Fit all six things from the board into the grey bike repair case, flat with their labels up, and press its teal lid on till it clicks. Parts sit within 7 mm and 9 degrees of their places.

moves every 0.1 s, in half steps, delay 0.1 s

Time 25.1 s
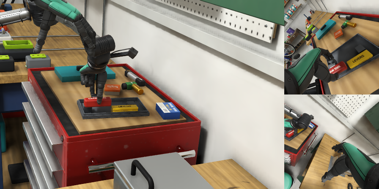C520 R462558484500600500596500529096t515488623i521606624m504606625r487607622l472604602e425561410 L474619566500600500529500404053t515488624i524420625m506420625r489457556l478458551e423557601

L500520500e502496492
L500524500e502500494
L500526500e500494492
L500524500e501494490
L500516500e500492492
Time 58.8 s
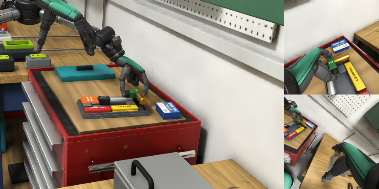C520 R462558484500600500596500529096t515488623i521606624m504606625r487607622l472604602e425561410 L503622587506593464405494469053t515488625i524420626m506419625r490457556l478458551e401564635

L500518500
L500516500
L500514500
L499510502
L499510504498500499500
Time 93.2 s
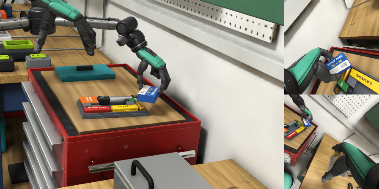C520 R462558484500600501596500529096t515488623i521606624m504606625r487607622l472604602e425561410 L518613579500600501404499528053t515488624i523420625m506421625r490458556l478458551e417570619

L438500497499560502500
L438500497499562502500
L437504499500562500500
L440508498500562500500
L442514499499558502500
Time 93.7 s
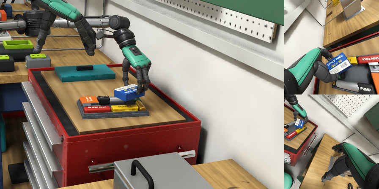C520 R462558484500600501596500529096t515488623i521606624m504606625r487607622l472604602e425561410 L501613579501600502435499576053t515488624i523420625m506421625r490458556l478458551e410575628

L445516495499556502500e491516508
L454516498499548502500e494510505
L467512498499534502500
L479510500499520502500
L490504499
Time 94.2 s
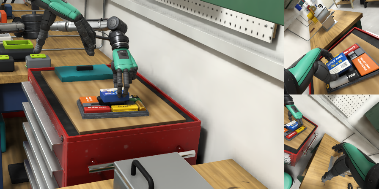C520 R462558484500600500596500529096t515488623i521606624m504606625r487607622l472604602e425561410 L490616578501600501468499595053t515488624i523420625m506421625r490458556l478458551e407579630

L496502499499504502500
L498500499
hold
hold
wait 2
L503508499499502502500
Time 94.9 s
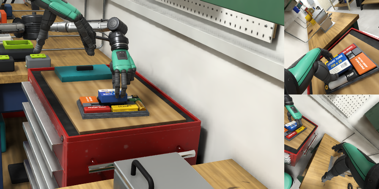C520 R462558484500600500596500529096t515488623i521606624m504606625r487607622l472604602e425561410 L489617578500600501471499596053t515488624i523420625m506421625r490458556l478458551e407579630

L503516499501502504500
L503522499501502504500
L502522501
L500520500
L498516499
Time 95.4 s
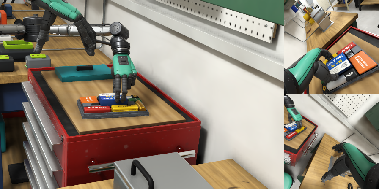C520 R462558484500600500596500529096t515488623i521606624m504606625r487607622l472604602e425561410 L490622578498600501472498596053t515488624i523420625m506421625r490458556l478458551e409581629

L498510499
hold
hold
Lt499490499i500505499m501505499r500499499
L499502502t500496500i500502500m500502500r500499500
Lt500501500i500499500m500499500r500501500
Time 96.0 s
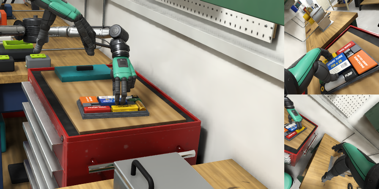C520 R462558484500600500596500529096t515488623i521606624m504606625r487607622l472604602e425561410 L490623578498600501473499596053t515489624i523421625m506421625r490458556l478458551e408582629

Li500498500r500501500
L500502500t500501500i500498500m500498500
Lt500502500i500497500m500497500
Lt500505500i500494500m500492500r500500502l500501501
Lt500503500i500494500m500491501r500500504l500501503
